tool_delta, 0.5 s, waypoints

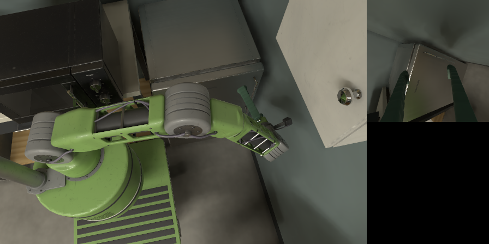R 225 996 537, -4 58 82, 51 72 -48, 140. Camera 1347, -6 91 42, 100 7 0

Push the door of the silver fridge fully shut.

done
